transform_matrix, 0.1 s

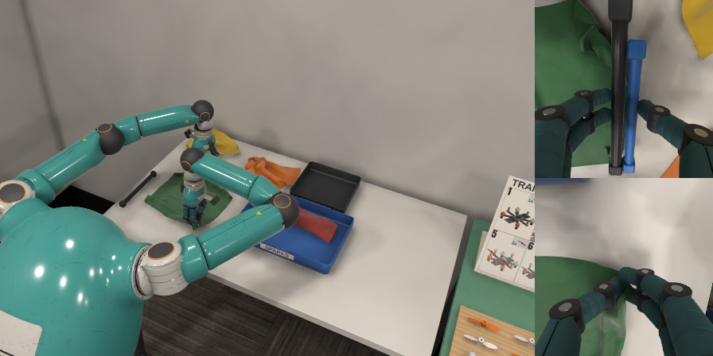R 417 -120 46, -1 0 -100, -100 2 1, 0, tips 0 -7 146, 12 3 147, -12 4 148. L 641 -21 51, 0 -1 -100, 96 -28 0, 24, tips 0 22 146, 12 -20 147, -12 -20 147. Base. Camera -546 -745 1163, 71 29 -64, 42 -91 5
right matrix: -0.024 -1.000 -0.006 0.417 -1.000 0.024 -0.003 -0.120 0.003 0.006 -1.000 0.046; gripper: 0.000; thumb: 0.000 -0.007 0.146; index: 0.012 0.003 0.147; middle: -0.012 0.004 0.148
left matrix: 0.275 0.961 -0.003 0.641 0.961 -0.275 -0.006 -0.021 -0.006 -0.002 -1.000 0.051; gripper: 0.024; thumb: 0.000 0.022 0.146; index: 0.012 -0.020 0.147; middle: -0.012 -0.020 0.147
base: 0.000 0.000 0.000

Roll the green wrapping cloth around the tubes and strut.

right matrix: -0.025 -1.000 -0.007 0.417 -1.000 0.025 -0.003 -0.120 0.003 0.007 -1.000 0.046; thumb: 0.000 0.021 0.129; index: 0.012 -0.018 0.135; middle: -0.012 -0.020 0.135
left matrix: 0.177 0.984 -0.003 0.656 0.984 -0.177 -0.006 -0.008 -0.006 -0.002 -1.000 0.052; gripper: 0.009; thumb: 0.000 0.013 0.143; index: 0.012 -0.013 0.145; middle: -0.012 -0.013 0.145
